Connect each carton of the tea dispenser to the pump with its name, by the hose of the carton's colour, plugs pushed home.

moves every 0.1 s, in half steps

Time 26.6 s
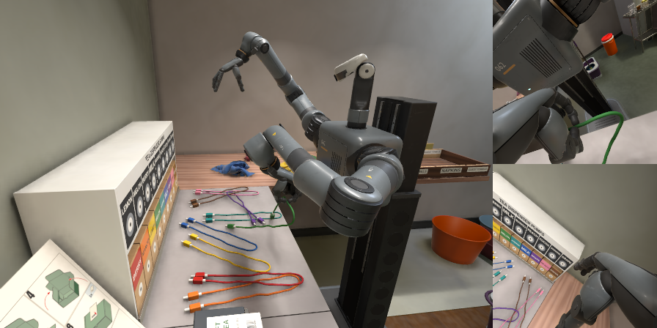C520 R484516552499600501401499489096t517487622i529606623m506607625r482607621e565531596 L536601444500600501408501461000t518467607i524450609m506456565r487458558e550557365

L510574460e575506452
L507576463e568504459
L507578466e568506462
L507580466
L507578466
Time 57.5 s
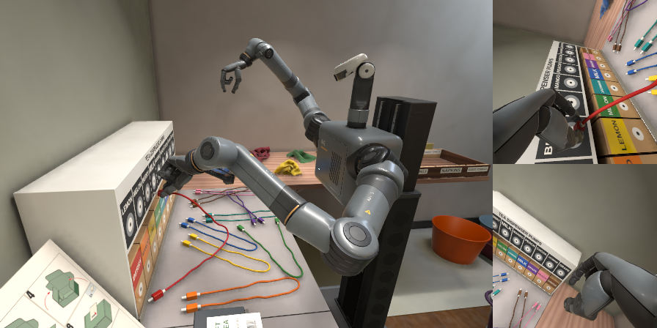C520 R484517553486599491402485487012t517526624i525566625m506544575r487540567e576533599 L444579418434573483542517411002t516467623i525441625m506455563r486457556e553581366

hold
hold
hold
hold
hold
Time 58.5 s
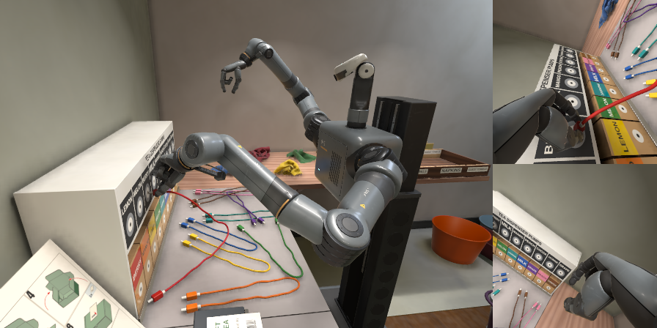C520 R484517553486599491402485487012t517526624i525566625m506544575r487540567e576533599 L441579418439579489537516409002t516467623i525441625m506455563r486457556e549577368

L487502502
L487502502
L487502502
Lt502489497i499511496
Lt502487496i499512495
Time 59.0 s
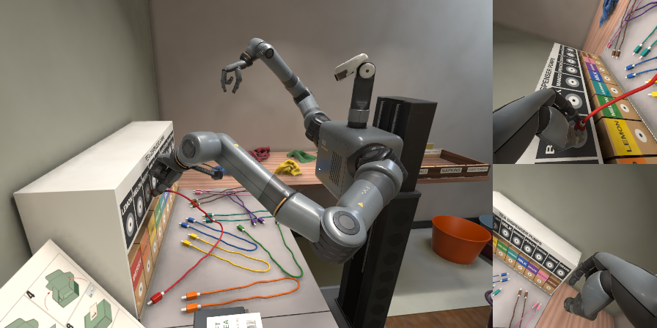C520 R484517553486599491402485487012t517526624i525566625m506544575r487540567e576533599 L439578418440579489537516408002t517467624i525441625m506455563r486457556e547576369

Lt502485495i499514494
Lt502483495i499515494
Lt502482494i499517493
Lt502481494i499518493
hold
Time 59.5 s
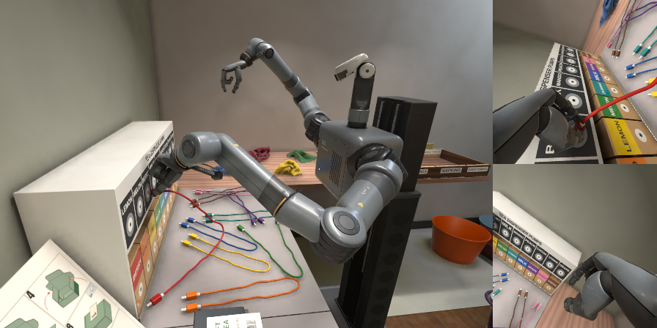C520 R484517553486599491402485487012t517526624i525566625m506544575r487540567e576533599 L439578418440579489537516409002t516467624i525442625m506455563r486457556e547576369

hold
hold
L492506500500500506500
L489506500499502510500t504476491i498522490
L484506499498508511500t504475490i498523489
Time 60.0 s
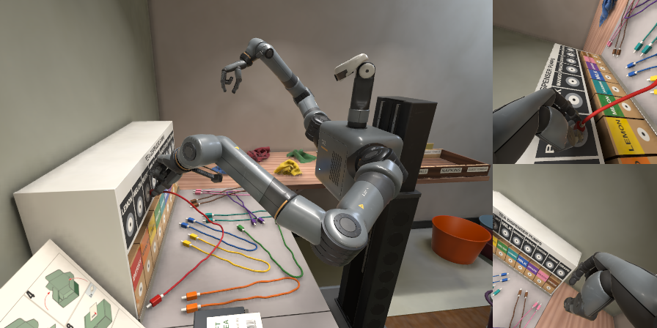C520 R484517553486599491402485487012t517526624i525566625m506544575r487540567e576533599 L438578417436576490535517408001t515467623i524442625m506455563r486457556e548577369

L477504495498516511500
L470506491499520507500
L466508490500518503500
R489510503 L461508491500514500500
L467506491500512503500
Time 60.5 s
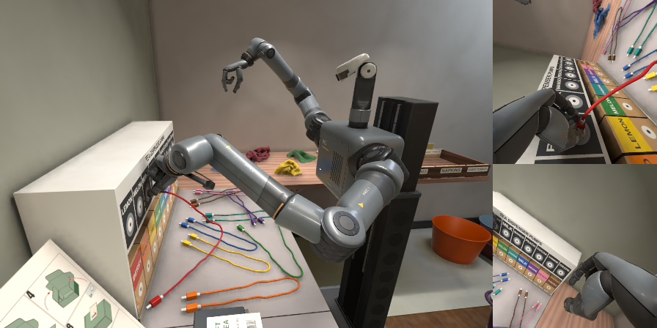C520 R486516553486599491402485486012t517526624i525566625m506544575r487540567e576533599 L436578417433575500519518404001t518465623i525440625m506455563r486457556e547577370

hold
R485510502 L470506494500498503500
L482506499499484501500
L495506506499472501500
L499504510499472501500
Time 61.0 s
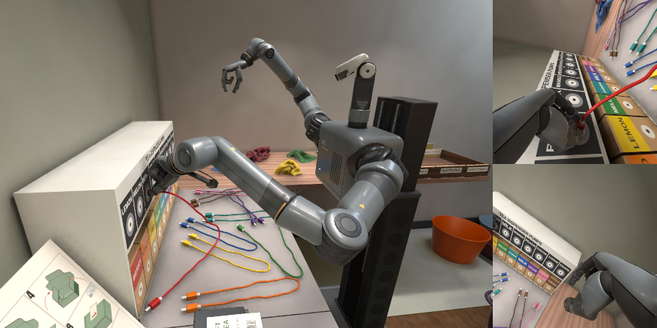C520 R485517553486599491402485487012t517526624i525566625m506544575r487540567e576533599 L437578417433574495527518405001t517465623i525440625m506455563r486457556e548577369

L502502510500480503500
L502502507501490501500
R497504503 L500502506500496500500
Lt507476491
hold
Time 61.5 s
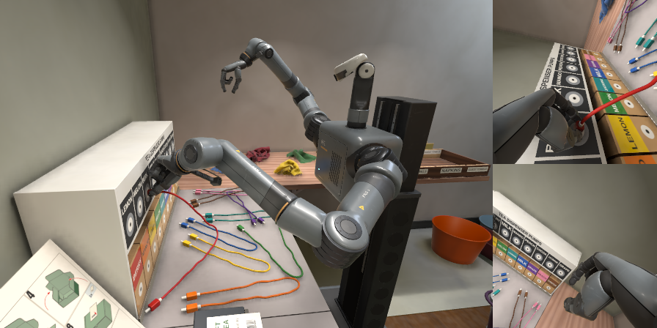C520 R484517553486599491402485487012t517526624i525566625m506544575r487540567e576533599 L437579417433574488536518408001t514465623i525441625m506455563r486457556e549578368

hold
Lt507483494i499517493
Lt506489497i499511496
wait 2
Lt505489497i499510497
Lt502495499i499505499
Lt500501500i500500499
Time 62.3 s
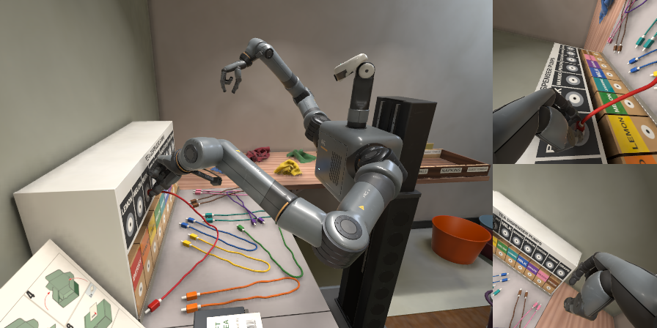C520 R484517552486599491402485487012t517526624i525566625m506544575r487540567e576533599 L437578417433574489536518408002t515467623i525441625m506455563r486457556e549578368

Li500499500
Lt500501500i500498500
Lt500502500i500498500
Lt501504500i501496500
Lt502506500i501495500m500501505r500502504
Lt502504500m500502507r500501505
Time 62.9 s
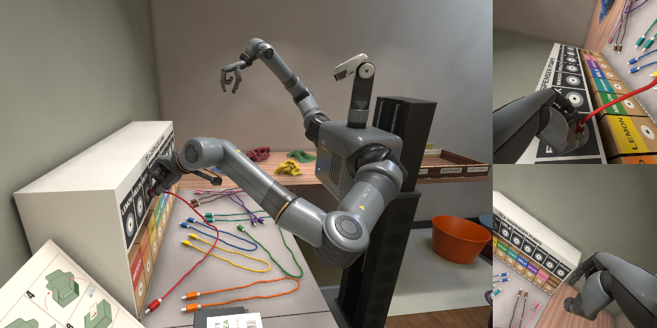C520 R484517553486599491402485487012t517526624i525566625m506544575r487540567e576533599 L437579417433574489536518408011t516473624i525435625m506456566r487459558e549578368

Lm500501508r500500506
Lm500500506r500501506
Lm500499505r500501505
hold
L507498504r500500502
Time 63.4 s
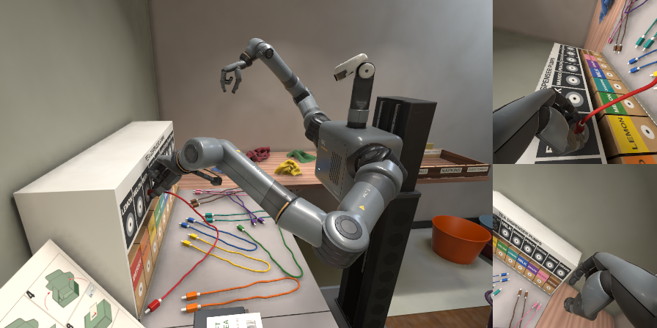C520 R484517553486599491402485487012t517526624i525566625m506544575r487540567e576533599 L438578417433574488536518408012t516474623i525434625m506456574r487459566e549578368

L519492504
L533486500500498500500
L544484494500494500500
L546492471500486500500
L539508446500476500500
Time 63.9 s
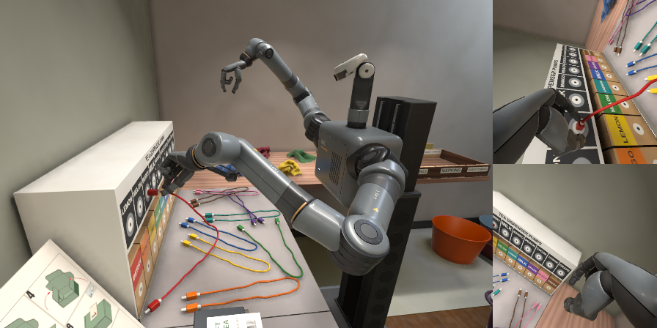C520 R484517553486599491402485487012t517526624i525566625m506544575r487540567e576533599 L448575412434573483542518411012t516474623i525434625m506456574r487459567e556578363

L531536431499470501500
L527560430497468500500
L526580440499470499500
L525590452500474500500
L523598461499474501500
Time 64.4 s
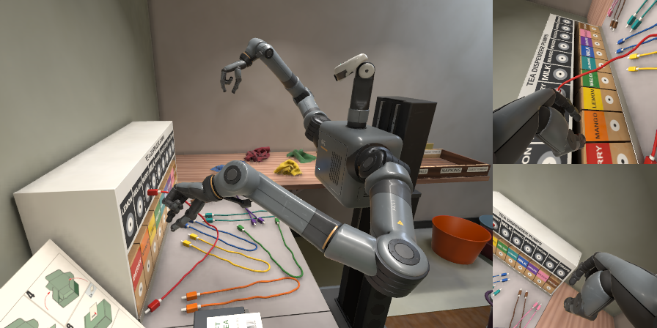C520 R484517553486599491402485487012t517526624i525566625m506544575r487540567e576533599 L456593395440572466564518426012t516474623i525434625m506456574r487459567e572584357

L516602465499474501500
L502604466499474501500
L487604466497474500500
L475600468497472500500
L465594473499472501500
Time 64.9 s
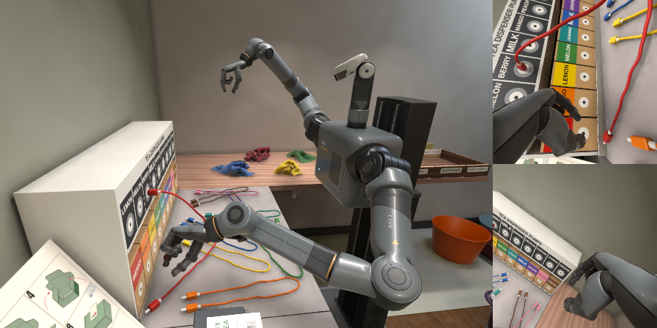C520 R484517552486599491402485487012t517526624i525566625m506544575r487540567e576533599 L455617385448571453579518442012t517474623i525434625m506456574r487459567e578602363

L465582481499478501500
L471564490499486501500
L481540496500492500500
L490520499
hold
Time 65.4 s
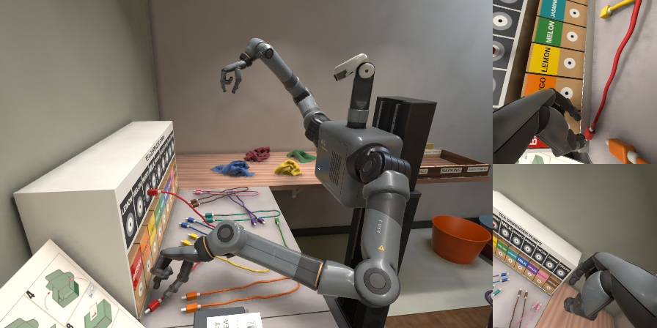C520 R484517553486599491402485487012t517526624i525566625m506544575r487540567e576533599 L449632381455571447586518452012t517474623i525434625m506456574r487459567e574611372

hold
L499502504
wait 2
L494506497t500499500i500502500
L488510489t500495500i499506500
L485512486
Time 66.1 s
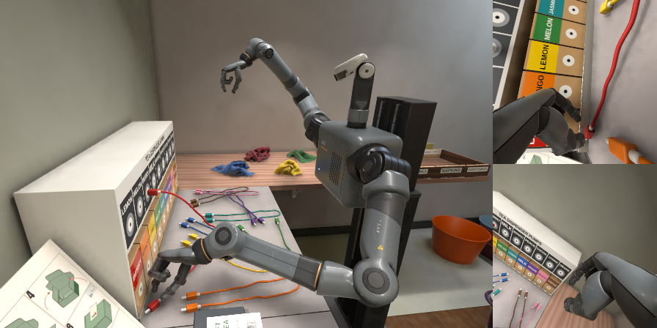C520 R484517553486599491402485487012t517526624i525566625m506544575r487540567e576533599 L447633380454571446586518452008t517471624i525437625m506456574r487459567e574611372

L485514486t500496500i499507499
L487514491t500496500i499507499
L491514495t500496500
L496514499t500496500i499504500
L499516501t500496500i499504500
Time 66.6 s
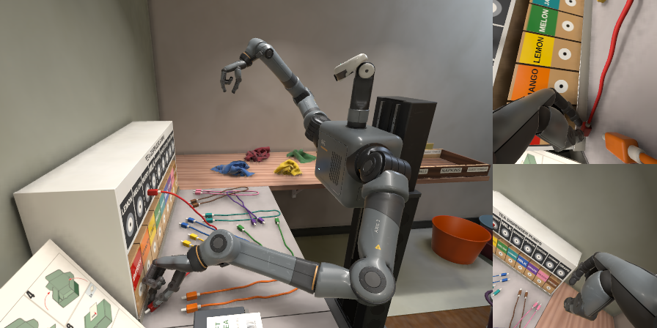C520 R484517553486599491402485487012t517526624i525566625m506544575r487540567e576533599 L445635377454571447586519452000t517466624i524445625m506456574r487459567e572611373

L500514500t500495500i500500501
L501516501i500498500
L509518503t501494500
R496506502 L517516505t501497500i500502500
L522516509t502494498i499510497m500500499r500500499
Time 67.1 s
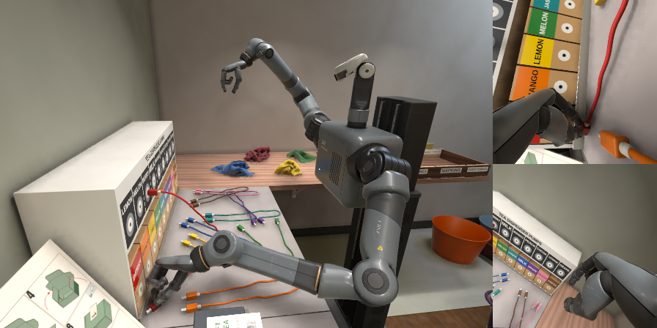C520 R484517553486599491402485487012t517526624i525566625m506544575r487540567e576533599 L447636378453571447585520451000t516460624i524444626m506456574r487459567e574612373

L524516509m500500498r500500498
L523516508m500500497r500500497
L521516506t502494498i500506498
L521516506i500505498
L520516508r500500499
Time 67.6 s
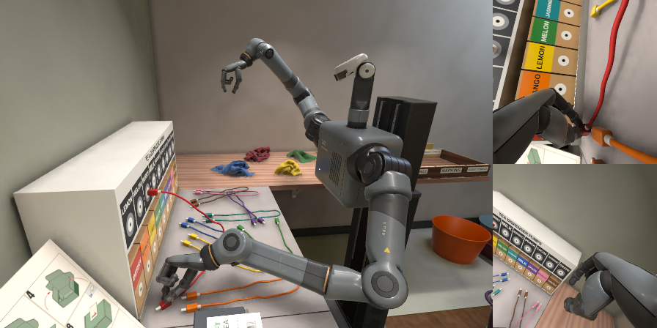C520 R484517553486599491402485487012t517526624i525566625m506544575r487540567e576533599 L452636379453571447585519451000t516461623i524447625m506456572r487459564e579613372

L513516507
L506516503
hold
hold
hold
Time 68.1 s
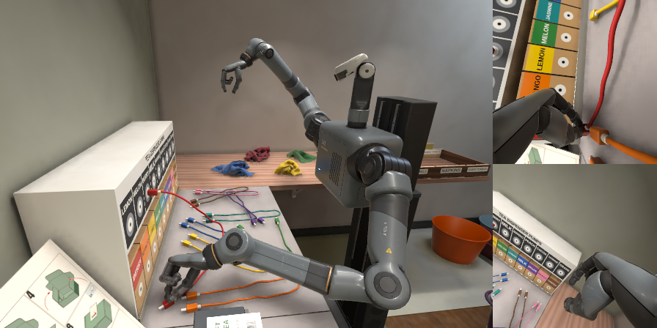C520 R484517553486599491402485487012t517526624i525566625m506544575r487540567e576533599 L454636380453571447585519451000t516461623i524447624m506456571r487459563e580613372

hold
hold
L501506501t501497499i500503499
L503496503500498497500t500499500i500501500
L502490513499492499500t500501500i500499500
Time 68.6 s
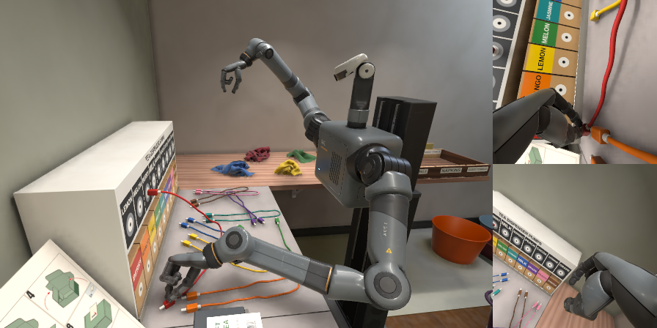C520 R484517553486599491402485487012t517526624i525566625m506544575r487540567e576533599 L454635380455571446586519453000t516461623i524447625m506456571r487459563e580612371

L501484523499486499500t500502500i500498500
L501484531499482499500t500506500i500493500m500500501r500500501
L501488531500482500500t500512500i501488500m500500502r500500502
L502496521500488500500t501511500i501489500m500500503r500500503
L502500510
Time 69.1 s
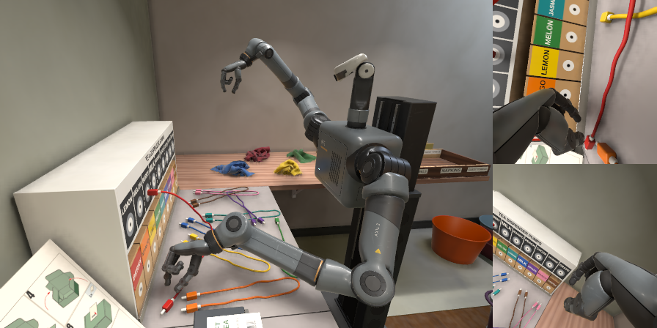C520 R484517553486599491402485487012t517526624i525566625m506544575r487540567e576533599 L455632386463571440592518464010t516472623i525435624m506456574r487459565e576616377

hold
hold
Lr500500501
hold
hold
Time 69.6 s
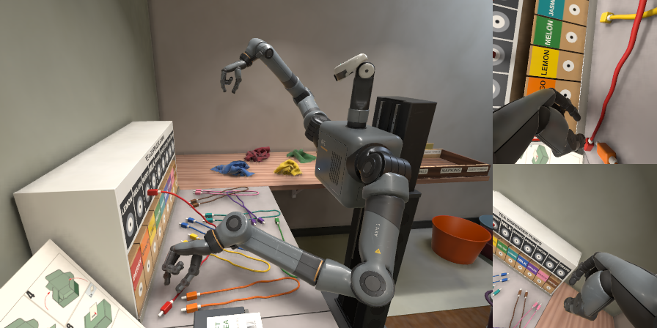C520 R484517553486599491402485487012t517526624i525566625m506544575r487540567e576533599 L455632386462571440592518464012t517474623i525434625m506456574r487459567e576616377

L499502501
hold
hold
hold
L499502501
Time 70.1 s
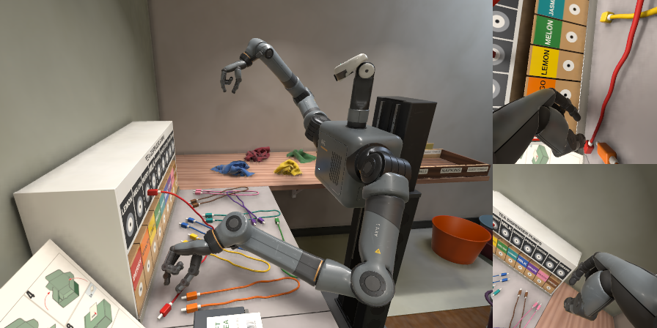C520 R484517553486599491402485487012t517526624i525566625m506544575r487540567e576533599 L455632386462571440592518464012t517474623i525434625m506456574r487459567e575616377

hold
hold
hold
hold
hold
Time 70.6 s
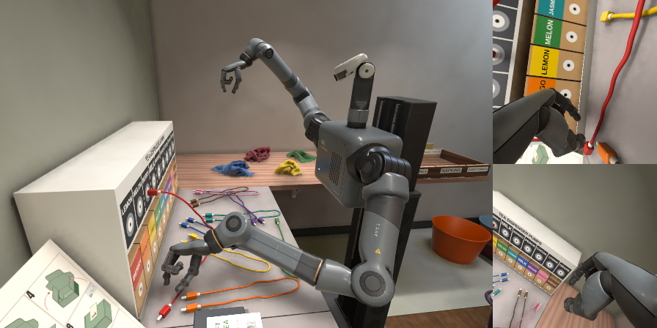C520 R484517553486599491402485487012t517526624i525566625m506544575r487540567e576533599 L455632386462571440592518464012t517474623i525434625m506456574r487459567e575616377

hold
hold
L498506485500490500500
L496510466500480500500
L493514458500478500500e501498496
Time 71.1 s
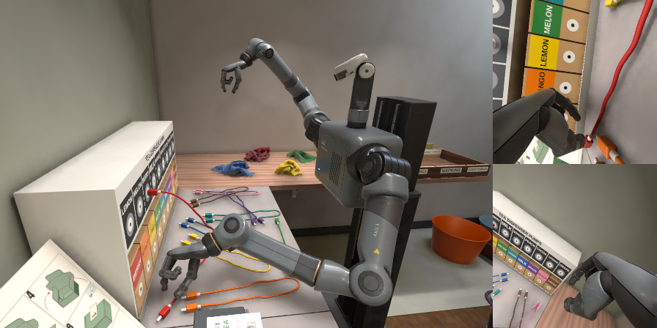C520 R484517553486599491402485487012t517526624i525566625m506544575r487540567e576533599 L455633381468571437594518473012t517474623i525434625m506456574r487459567e575617378

L491518459499480499500e503496494
L492524468497486500500e507498496
L492528482
L496528493500500500500
L497522497
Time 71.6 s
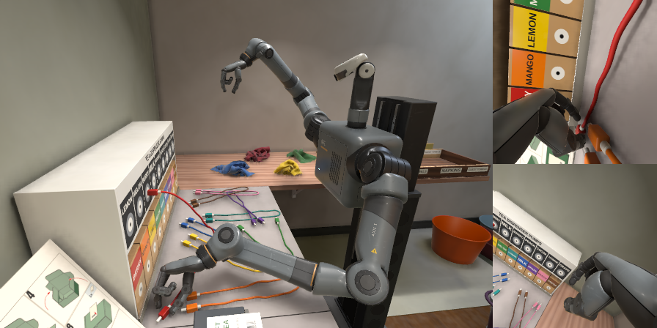C520 R484517553486599491402485487012t517526624i525566625m506544575r487540567e576533599 L453638374473571435596518480012t517474623i525434625m506456574r487459567e573617379

L499514499
hold
L499510501
Lt502501501
hold
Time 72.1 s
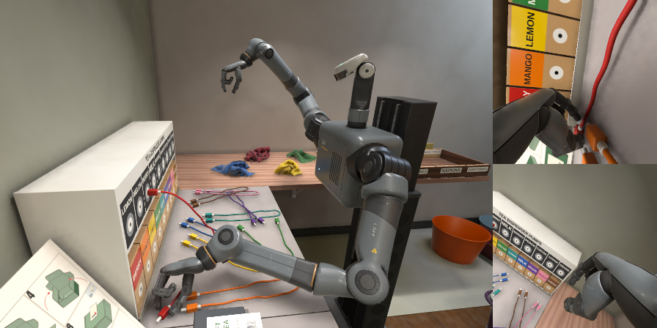C520 R484517553486599491402485487012t517526624i525566625m506544575r487540567e576533599 L453639374473570434596519480012t515473623i525434625m506456574r487459567e574617380

hold
Lt502496500i500503500
L500508500t502495500
Li500504500
Lt502495500i500504500
Lt502496500
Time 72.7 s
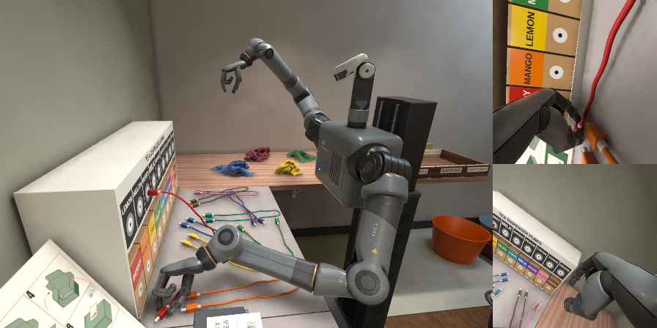C520 R484517553486599491402485487012t517526624i525566625m506544575r487540567e576533599 L453639374473570434596518480005t516469623i525437625m506456574r487459567e574617379

Lt501496500i499504500
Lt501501500i500503500
Lt501494498i499506498r500500499
Lt502487496i499512495m500500497r500500497
Lt503482494i499517493
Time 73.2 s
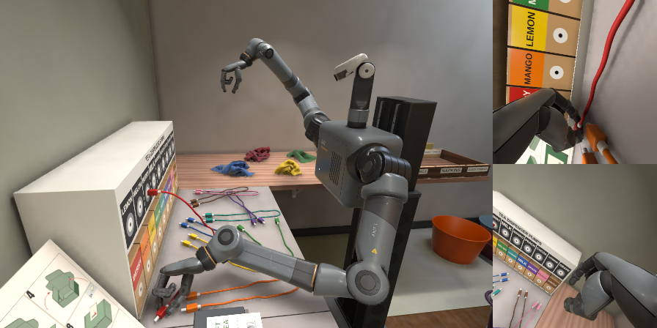C520 R484517553486599491402485487012t517526624i525566625m506544575r487540567e576533599 L453639374472570435596519480002t516466623i525439625m506456574r487459566e574617379

Lm500500497r500500497
Li499517493m500500497r500500497
Lm500500497r500500497
Lm500500497r500500497
Lm500500497r500500497
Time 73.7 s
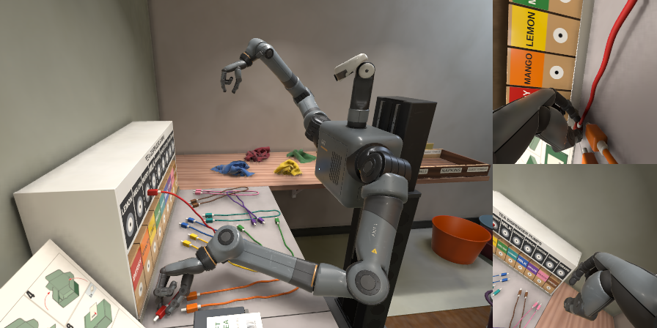C520 R484517553486599491402485487012t517526624i525566625m506544575r487540567e576533599 L453639374472570435596519480000t515465623i525440624m506456568r487459560e574617379

hold
Lm500500497r500499497
hold
hold
L509490503m500499498r500499499
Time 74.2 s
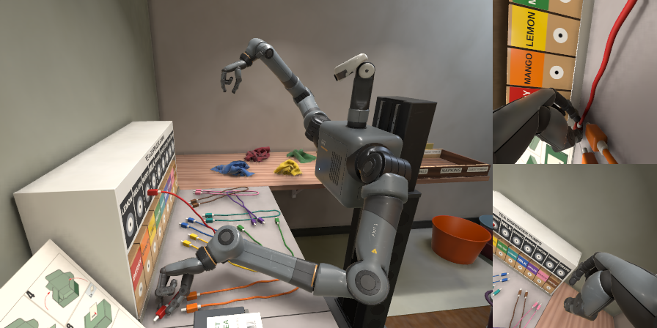C520 R484517553486599491402485487012t517526624i525566625m506544575r487540567e576533599 L453639374472570435596519480000t515465623i525440624m506456565r487458557e574617379

L518472501500502497500
L528454499498512490500t504487496i499514495
L538448497498522482500t503493498i499509497
L547458497498534476500i499508497
L549474497499542475500t503492498i499510497
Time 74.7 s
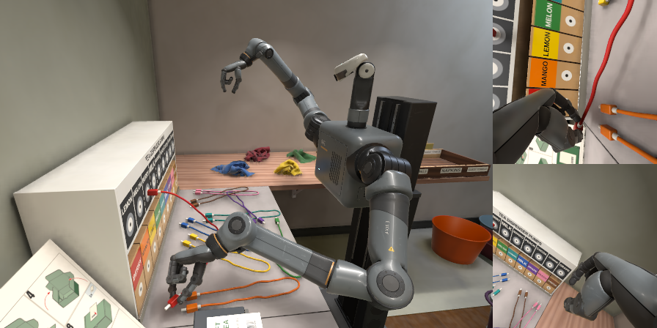C520 R484517553486599491402485487012t517526624i525566625m506544575r487540567e576533599 L463628373470574439592505461002t515466623i525440624m506455563r486458556e579610369

L537480502499546477500t503489497i499512496
L517482508501548482500t504487496i499514495
L495486514504552490500t504485495i499515494
L478488518507552498500t504483494i499516493
L477494516512548508500
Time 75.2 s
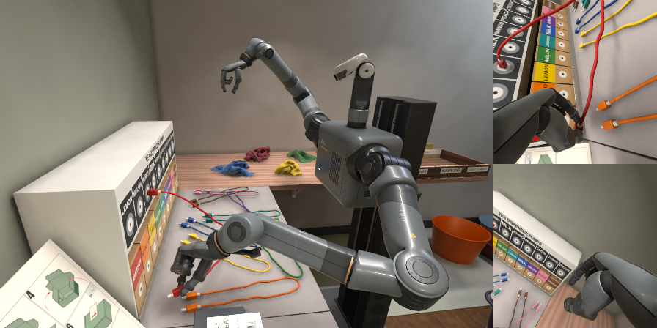C520 R484517553486599491402485487012t517526624i525566625m506544575r487540567e576533599 L463624376453578458565499424001t515465623i525440624m506455563r486458556e584594357

L478500515515544516500
L468508508516538523500
L453514503518530525500
L449516499512516517500
L455514502
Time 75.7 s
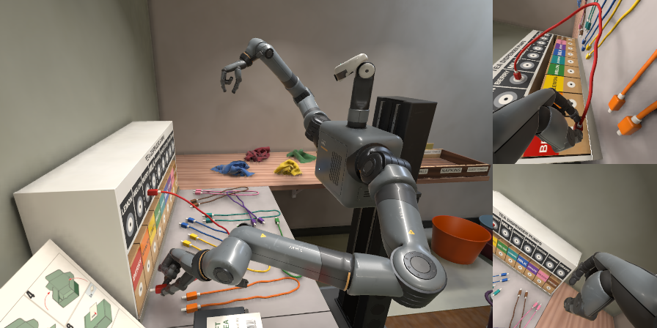C520 R484517552486599491402485487012t517526624i525566625m506544575r487540567e576533599 L453625377433572482542518411001t515465623i525440624m506455563r486458556e581591357

L473510505t504487496i499514495
L489504506t504488497i499512496
Lt503494499i499507498
hold
hold
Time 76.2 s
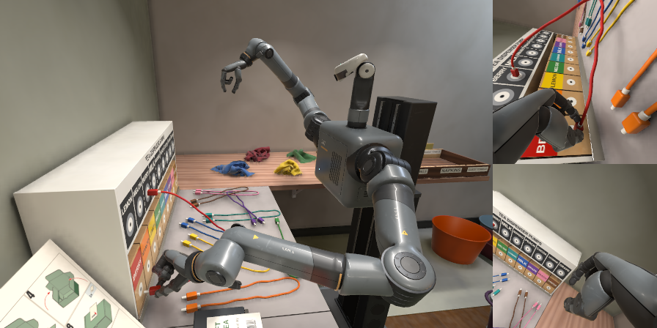C520 R484517553486599491402485487012t517526624i525566625m506544575r487540567e576533599 L450626377432572483542518411002t516466623i525440625m506455563r486458556e578592358

hold
hold
hold
hold
hold
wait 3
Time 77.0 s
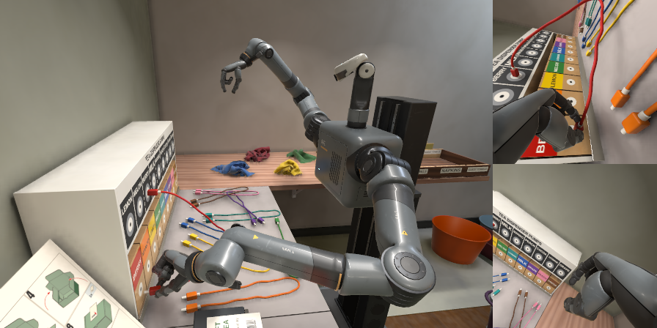C520 R484517553486599491402485487012t517526624i525566625m506544575r487540567e576533599 L449626377433572483542518411002t516466624i525440625m506455563r486458556e578592358

L496498502499514501500
L489492500499524501500
L486490503500520503500t502492497
L486498503500508500500t502493498
L487500502
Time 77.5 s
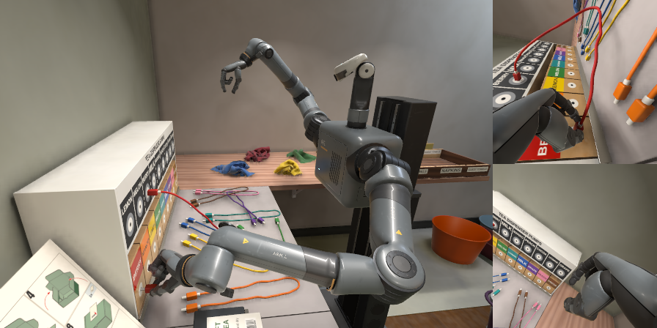C520 R484517553486599491402485487012t517526624i525566625m506544575r487540567e576533599 L447625377430571492530519407002t517466623i525440625m506455563r486458556e574592359

L490500502t501492498
Lt501490497i499510496
Lt501488497i499512496
Lt502486495i499513495
L494502503t502484495i499514495
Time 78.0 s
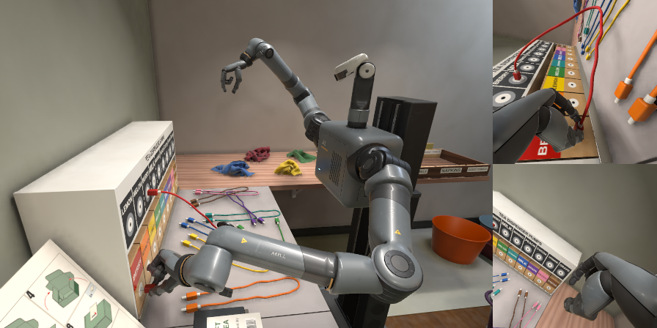C520 R484517553486599491402485487012t517526624i525566625m506544575r487540567e576533599 L446625377430571492530519407002t517466623i525440624m506455563r486458556e573592360

Lt502483494i499516494
hold
L494502503t503481493i499519492
L492502503t503478492i498521491
L490502502t503478491i498522490
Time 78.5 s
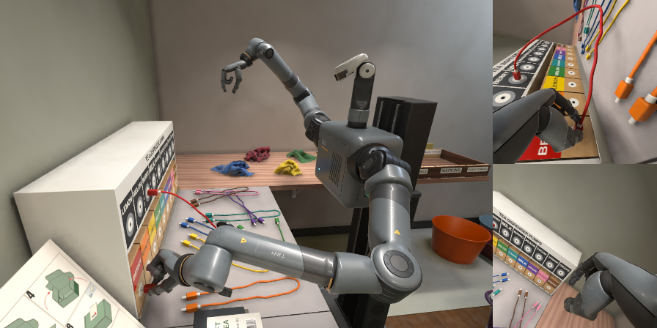C520 R484517553486599491402485487012t517526624i525566625m506544575r487540567e576533599 L446625377430571492530519407001t516465623i525440624m506455563r486458556e572592360

R496506504 L483502498500508500500
L476502494500516500500
R496506504 L470502494499520501500
L466504493499520501500
L469504493499516501500
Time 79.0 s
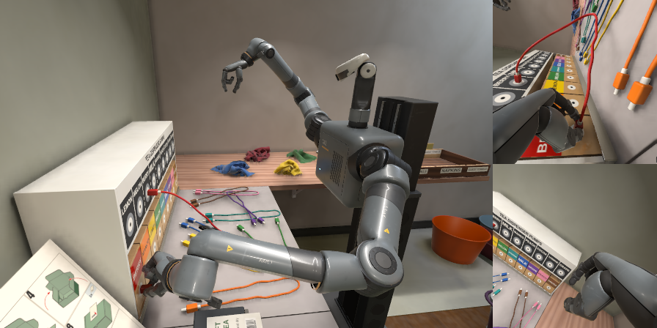C520 R485517553486599491402485486012t517526624i525566625m506544575r487540567e576533599 L444625376430571503516519403000t518463622i525438625m506455563r486458556e565593364

L469504493499510501500
hold
L473504497499496501500
L485504502499482501500
R489508503 L497504509497472503500
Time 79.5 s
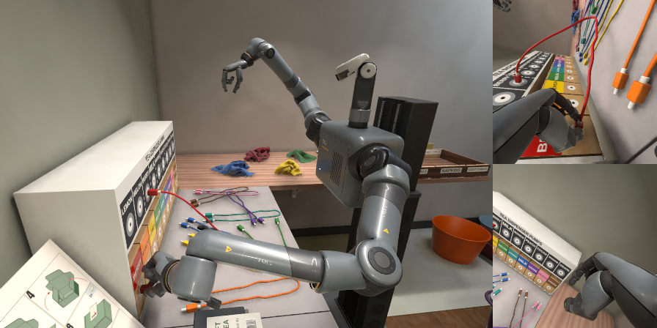C520 R485517553486599491402485486012t517526624i525566625m506544575r487540567e576533599 L444625376430572502516519403000t518463621i525438625m506455563r486458556e564593364

L503502511499472501500
R493506504 L505502513500480500500
R494506503 L503500508500488500500
R496506502 Lt506477492i499520491
L502500507t506476491
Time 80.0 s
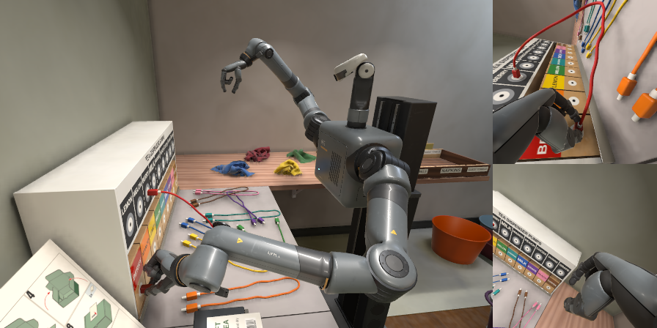C520 R484517553486599491402485487012t517526624i525566625m506544575r487540567e576533599 L444625376430571491531519407001t515465623i525441624m506455563r486458556e571592361

R499504501 L503500506
hold
hold
Lt505482494i498516494
Lt502494498i500506498
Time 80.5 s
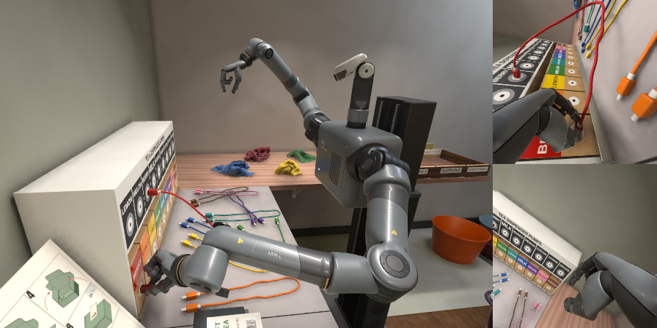C520 R484517552486599491402485487012t517526624i525566625m506544575r487540567e576533599 L444625376430571491531519407001t514465623i525440625m506455563r486458556e571592361

Lt500501500i500500499
R500504506 L502502507t500501500i500499500
Lt500502500i500499500
Lt500502500i500498500
Lt501506500i500496500m500501502r500501502
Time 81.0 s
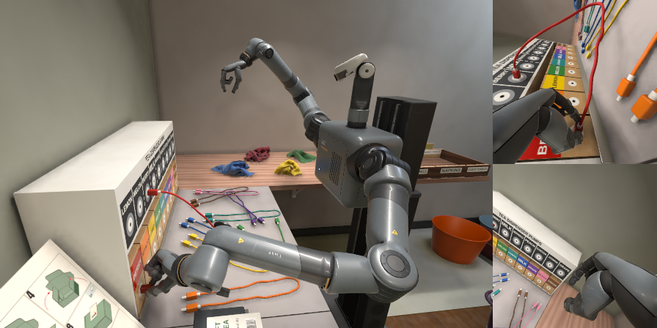C520 R484517553486599491402485487012t517526624i525566625m506544575r487540567e576533599 L445625377430571491531519407006t514468623i525437625m506455563r486458557e571592361

Lt502506500i500496500m500501505r500501505
Lm500500506r500501505
Lt502502500m500500506r500501506
Li500499500m500500506r500501505
Lt501500501m500501505r500501504
